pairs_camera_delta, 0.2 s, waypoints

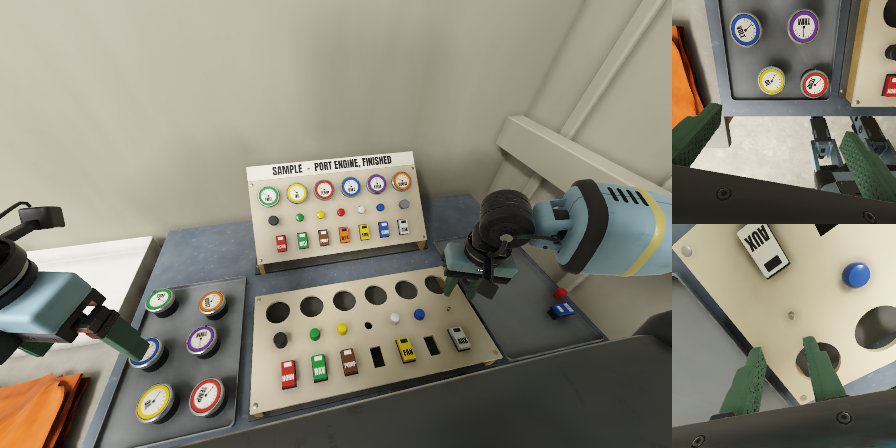R 261 142 535, -1 72 69, -99 -12 11, 36. L -295 145 299, 1 73 69, 100 2 -3, 110. Base. Head -11 44. Camera 1432, 0 -72 -69

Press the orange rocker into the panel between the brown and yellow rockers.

R: position x=+40 y=-23 z=+24 rotation rx=+0.0 ry=+4.1 rz=+3.5 | L: position x=+0 y=+0 z=+0 rotation rx=-0.1 ry=+0.0 rz=+0.0 | base forward=+0 left=+0 turn_left=+0.0 | head pan=+0.0 tilt=-0.1
